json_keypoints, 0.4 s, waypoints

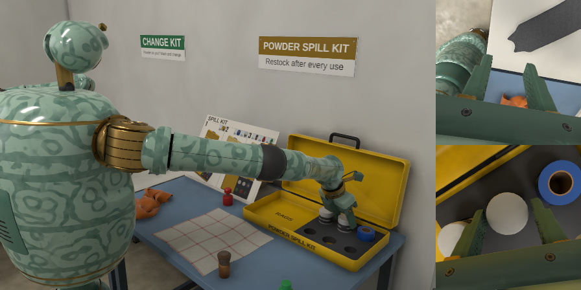R 633 -529 61, 39 -19 -90, -44 -90 1, 55. L 348 433 236, 0 0 -100, 99 -17 0, 40. Base. Camera -406 -864 653, 73 60 -31, 63 -78 -2
{"right": {"points": [586.7, -505.2, 168.8, 649.6, -494.7, 60.4, 616.7, -562.5, 60.9]}, "left": {"points": [348.4, 432.2, 355.9, 377.9, 427.7, 235.9, 318.9, 437.7, 235.9]}, "base": [0.0, 0.0, 0.000]}

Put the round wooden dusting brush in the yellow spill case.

{"right": {"points": [580.9, -500.6, 225.8, 643.9, -490.5, 117.5, 610.7, -558.1, 118.0]}, "left": {"points": [348.5, 432.2, 355.8, 378.0, 427.7, 235.8, 319.0, 437.7, 235.8]}, "base": [0.1, 0.2, 0.000]}
